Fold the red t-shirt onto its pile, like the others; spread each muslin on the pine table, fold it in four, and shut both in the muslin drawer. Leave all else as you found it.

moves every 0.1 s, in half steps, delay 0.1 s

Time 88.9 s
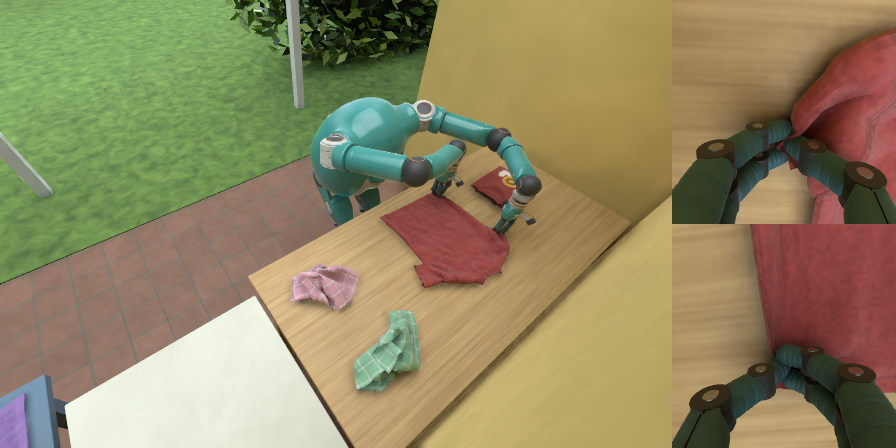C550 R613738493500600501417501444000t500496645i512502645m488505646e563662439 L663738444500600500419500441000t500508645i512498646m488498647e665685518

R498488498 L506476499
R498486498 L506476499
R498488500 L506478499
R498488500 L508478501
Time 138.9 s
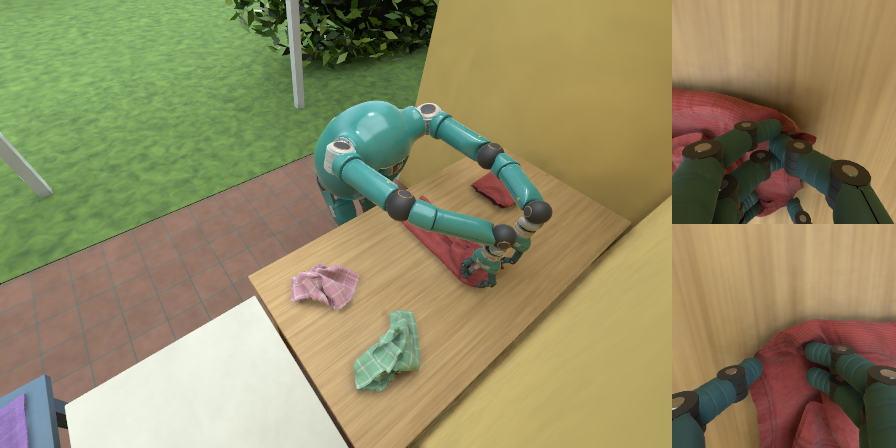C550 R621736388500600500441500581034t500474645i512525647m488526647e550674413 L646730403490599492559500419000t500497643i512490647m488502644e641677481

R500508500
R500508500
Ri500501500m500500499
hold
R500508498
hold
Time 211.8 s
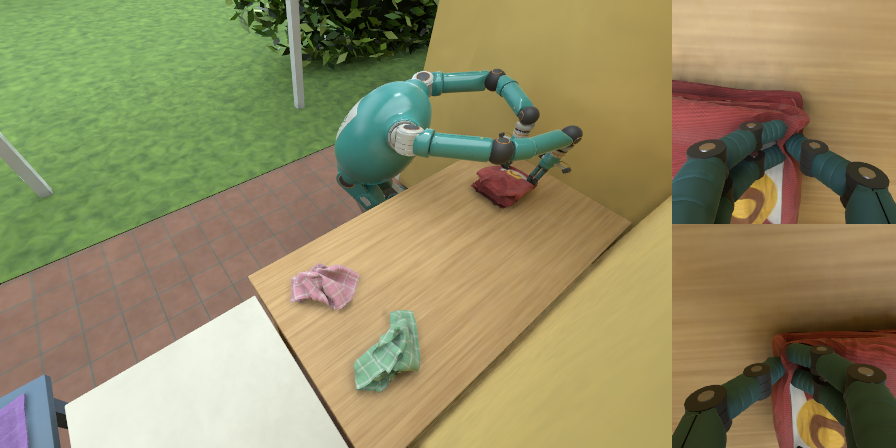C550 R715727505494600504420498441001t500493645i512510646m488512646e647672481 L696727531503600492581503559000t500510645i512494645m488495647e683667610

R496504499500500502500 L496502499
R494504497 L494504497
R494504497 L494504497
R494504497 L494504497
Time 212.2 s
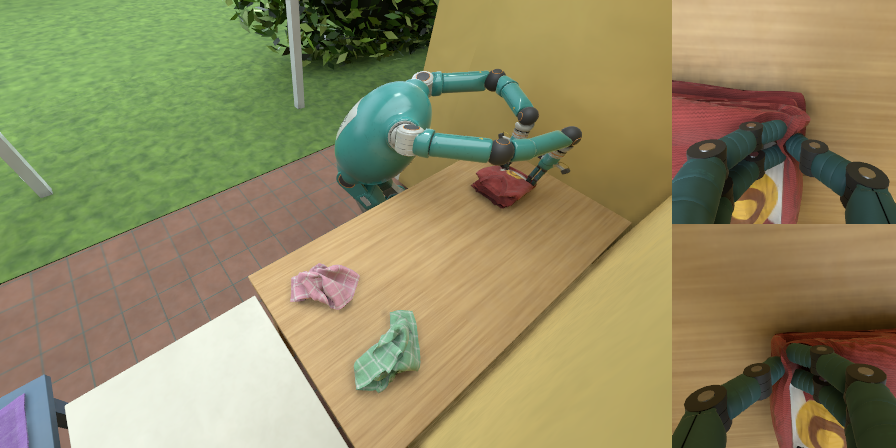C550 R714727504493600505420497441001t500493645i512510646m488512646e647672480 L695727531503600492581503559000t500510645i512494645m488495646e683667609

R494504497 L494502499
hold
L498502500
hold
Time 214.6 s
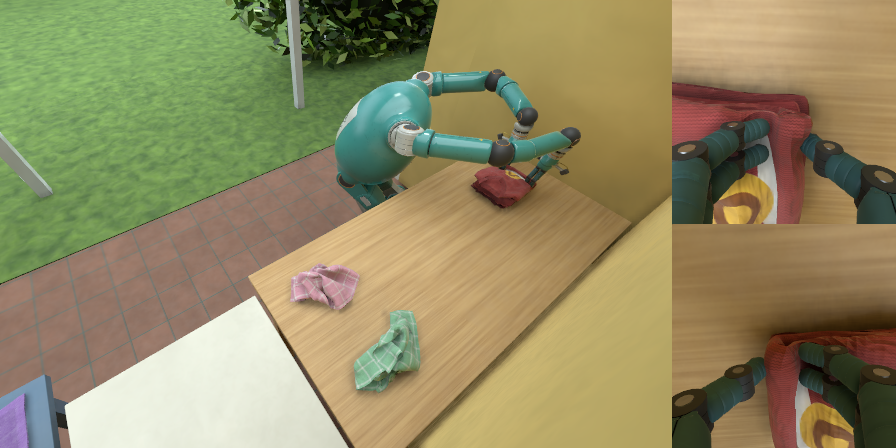C550 R714727504493600505419497441023t500479646i512520646m488520646e646672479 L694727531502600492581503559024t500521646i512480647m488480646e683667609

R504462501503502495500 L503462506501500496500
R502462498504504497500 L499464504503502494500
R499462496504504497500 L497464505503504494500
R499462494503504495500 L497462505501504496500
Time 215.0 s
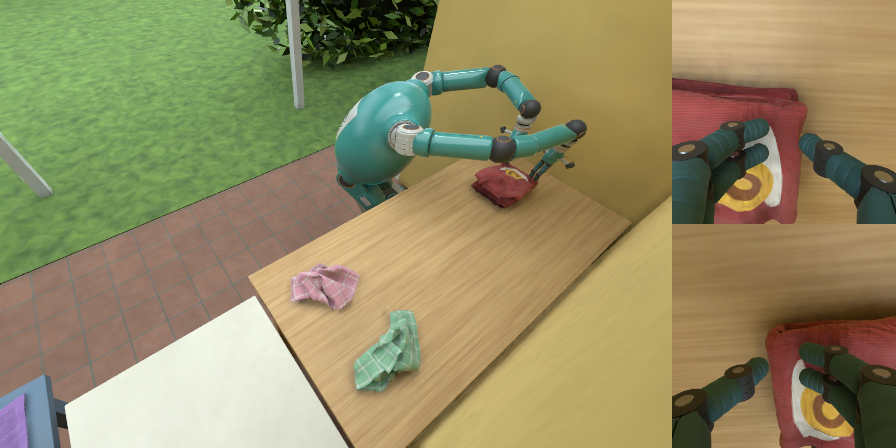C550 R715719505496600508418501442024t500479646i512520646m488520646e646668479 L695720532505600493581499559024t500521646i512480647m488480647e682662609

R499462492503504495500 L497462505501504496500
R496464488504506497500 L495464505501504496500
R496464486504506497500 L490464503501504496500
R494462485503504495500 L488464504503504495500
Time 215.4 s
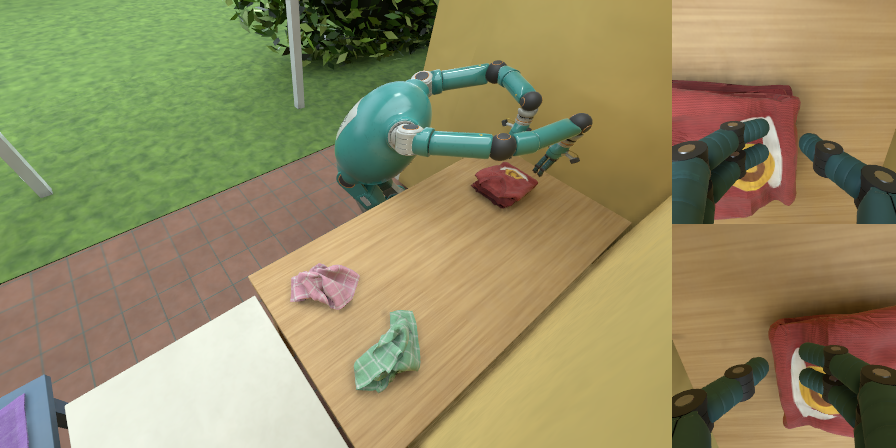C550 R715711503499599510417505445024t500479646i512520646m488520646e644664477 L694712533509599495583495556024t500521646i512480647m488480647e681658610

R494462483503504495500 L488462504503504495500
R491464479504504497500 L486462504501504496500
R489468479504504497500 L486466504501504496500
R492480487 L492480501
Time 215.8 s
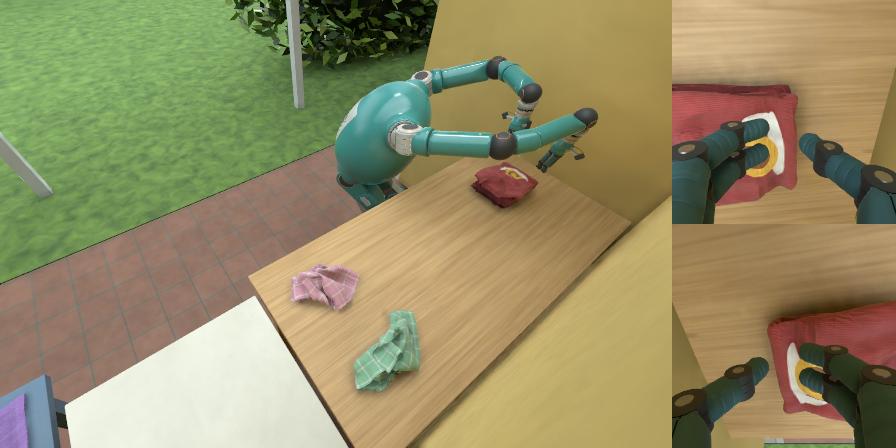C550 R714703500502599513415508448024t500479646i512520646m488520646e642661474 L692703534512599496584492553024t500521646i512480647m488480647e679653610

R497492494500502500500 Le496490499
L500500500
hold
B500499499
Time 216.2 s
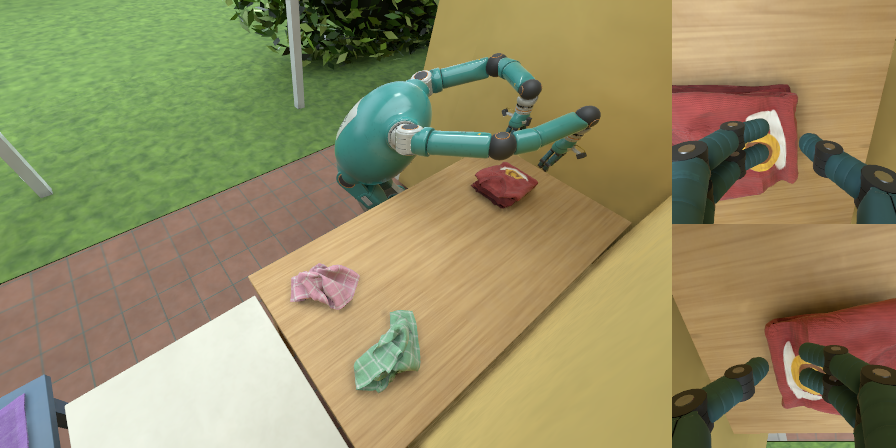C550 R712700497503599514414509450024t500479646i512520646m488520646e640660472 L690700534514599497585490552024t500521646i512480647m488480647e678651610

B499497493
B497493483
B495489470
B493484458
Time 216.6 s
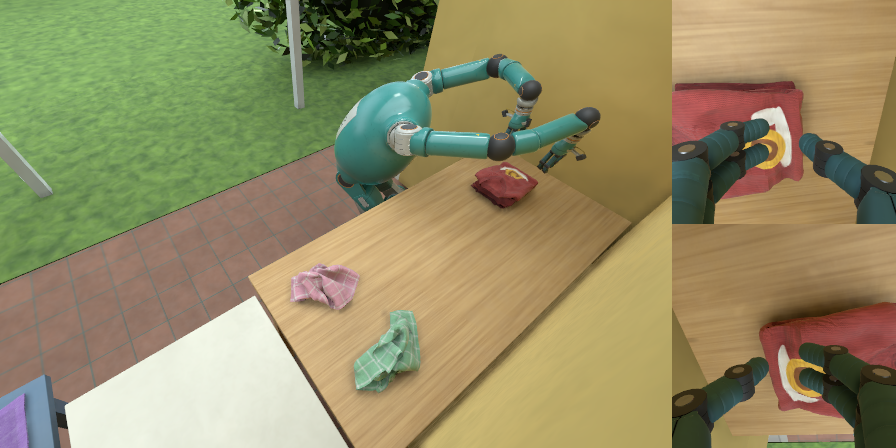C550 R711700495503599514413509451024t500479646i512520646m488520646e637660469 L689700532513599496585490551024t500521646i512480647m488480647e678651606

B491480447
B490477439
B489475432
B487473427
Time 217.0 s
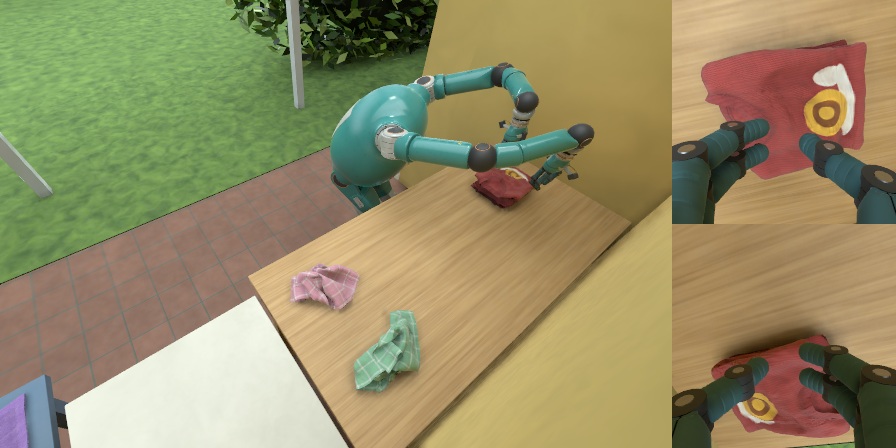C550 R690700465505599513407509465024t500479646i512520646m488520646e615660453 L675700505513599494593490537024t500521646i512480647m488480647e676651582

B486472424
B486472423
B487473425
B488474428
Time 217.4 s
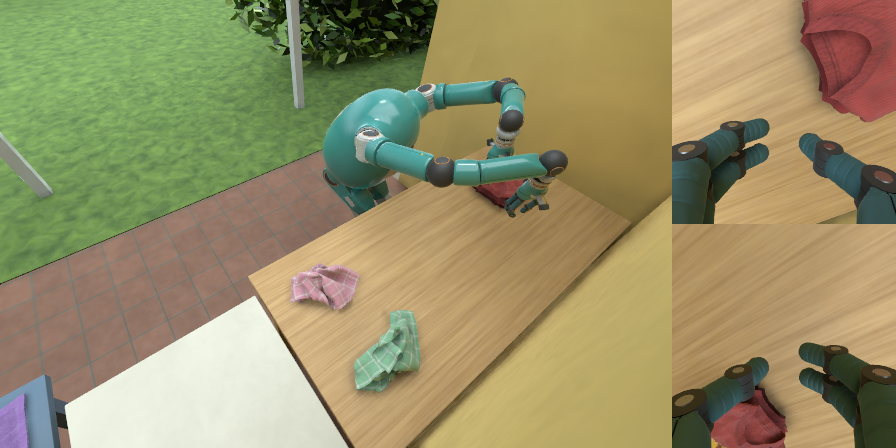C550 R654700430508599512401510487024t500479646i512520646m488520646e577660435 L648700473511599492598490515024t500521646i512480647m488480647e666651547

B489476435
B490479443
B492482452
B494486462
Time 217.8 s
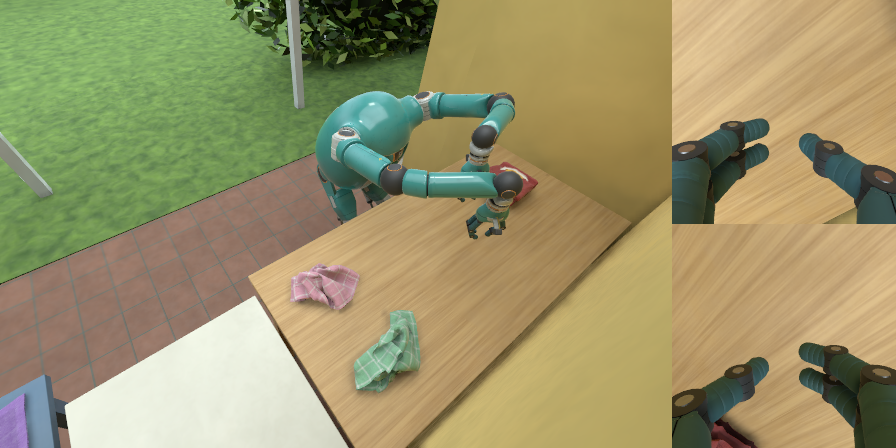C550 R619700409510599510401510505024t500479646i512520646m488520646e542660427 L621700452510599490599490497024t500521646i512480647m488480647e651651519

B496491474
B498496487
B500498497
R504500501 B501496501
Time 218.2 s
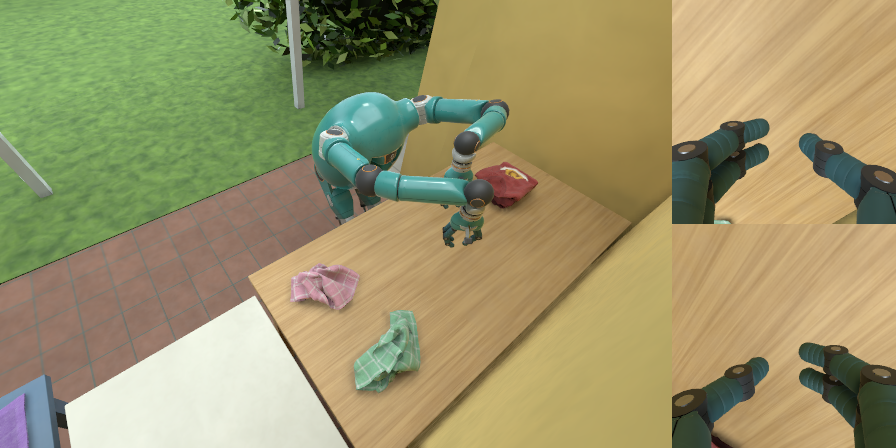C550 R598700399511599509402510516024t500479646i512520646m488520646e526660426 L604700442509599489599490487024t500521646i512480647m488480647e643651508

B502492501
B502488500
B502484499
B503480499
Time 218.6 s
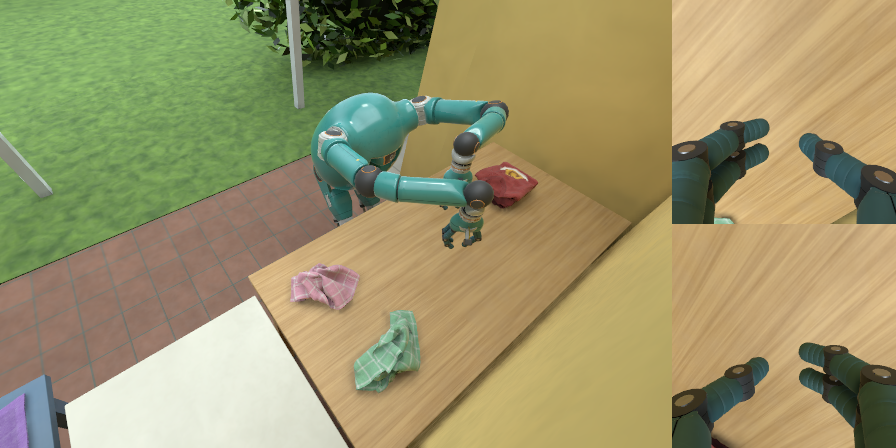C550 R597700398511599509402509515024t500479646i512520646m488520646e525660424 L603700440508599489599490487024t500521646i512480647m488480647e641651506

B504477499
B505474500
B505471500
B505468500
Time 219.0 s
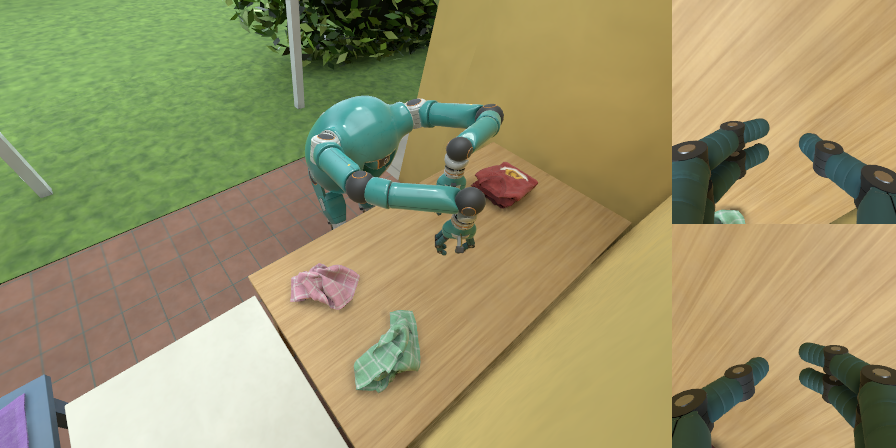C550 R590700391511599509402509516024t500479646i512520646m488520646e518660417 L596700433508599489599490487024t500521646i512480647m488480647e634651499

B505466499
B506465499
B507464499
B507462499
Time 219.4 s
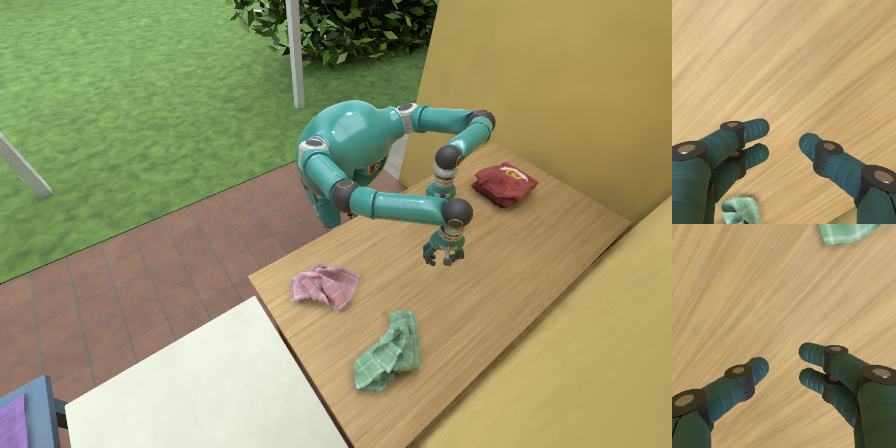C550 R579700380511599509402509516024t500479646i512520646m488520646e507660407 L585700423508599489599490486024t500521646i512480647m488480647e624651489

B506461499
B506461500
B506462500
B507463499
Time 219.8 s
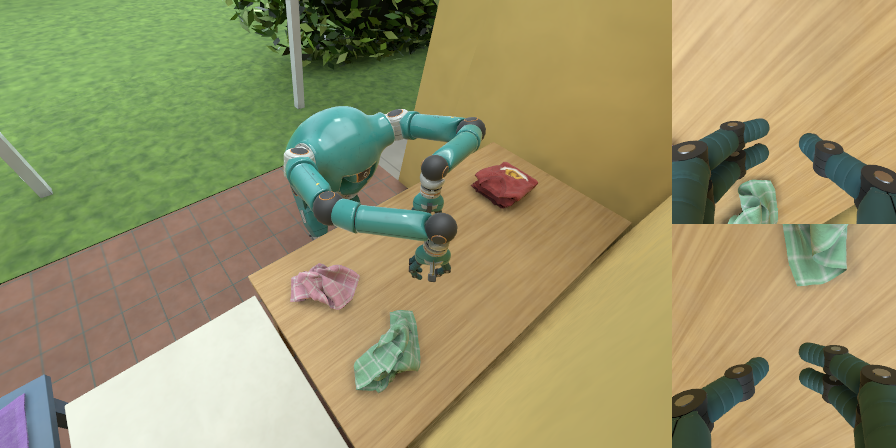C550 R566700368511599509402509516024t500479646i512520646m488520646e494660395 L572700411508599489599490486024t500521646i512480647m488480647e611651477

B507464499
B506465500
B505466500
B505468499
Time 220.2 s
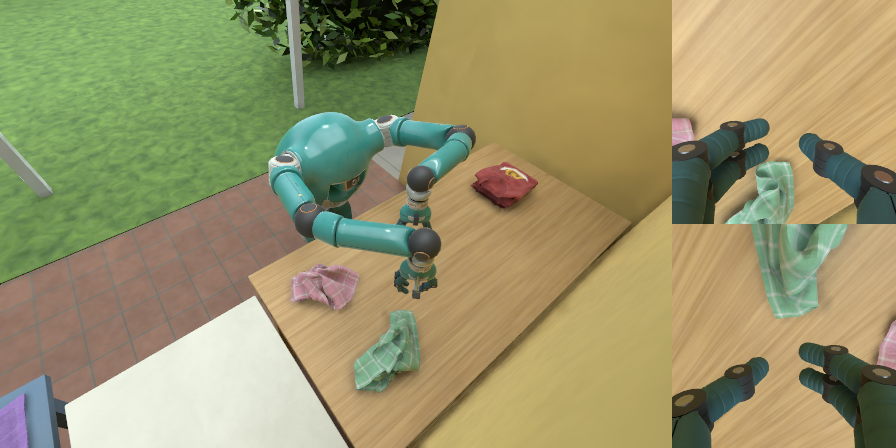C550 R556700358511599509402509516024t500479646i512520646m488520646e483660384 L562700401508599489599490486024t500521646i512480647m488480647e600651465

B505471499
B505475500
B504478500
B503481500
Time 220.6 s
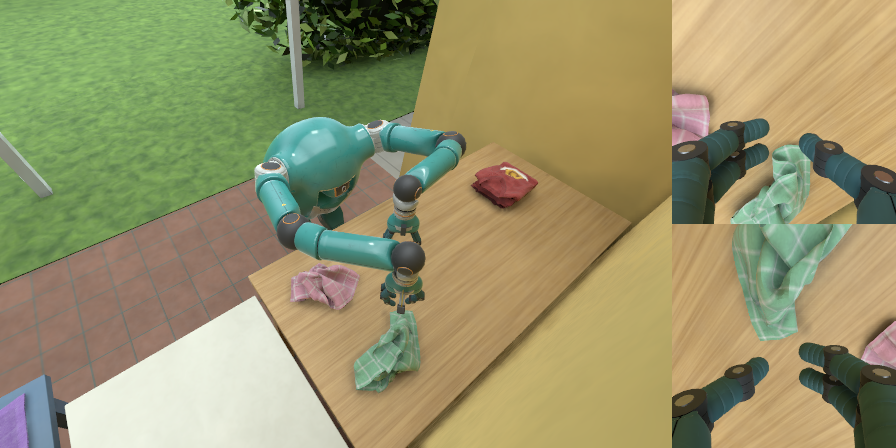C550 R545700348511599509402510516024t500479646i512520646m488520646e473660375 L551700390508599489599490486024t500521646i512480647m488480647e590651456

B502484499
B502488499
B502492500
B501496500
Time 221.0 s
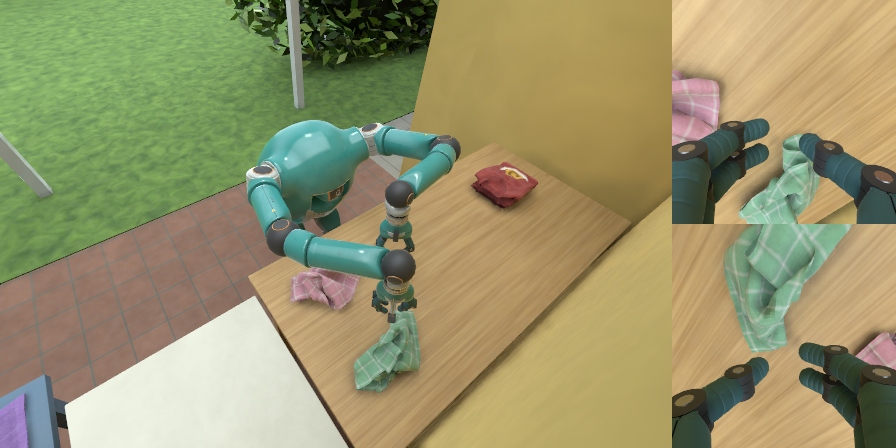C550 R539700343511599509402510517024t500479646i512520646m488520646e468660370 L546700385508599489598490486024t500521646i512480647m488480647e585651451

hold
hold
hold
hold
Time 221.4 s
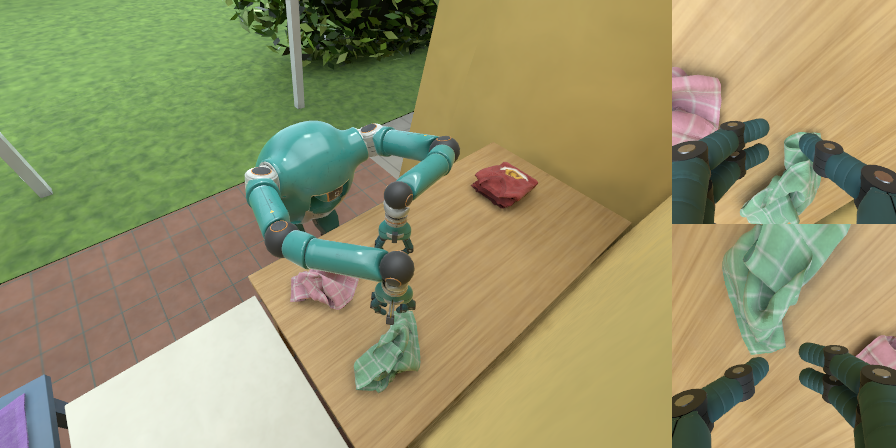C550 R539700342511599509402509517024t500479646i512520646m488520646e467660369 L545700385508599489598490486024t500521646i512480647m488480647e584651450

R498500500t500499500i500501500m500501500 L500502498500502500500t500501500m500499500
R489498506505508495500t500491500i500509500m500509500 L505508491502514500500t500509500i500491500m500491500
R479498511509514491500t500486500i500514500m500514500 L508516483504526499500t500511500i500489500m500489500
R473500512511518488500 L509520477504532499500
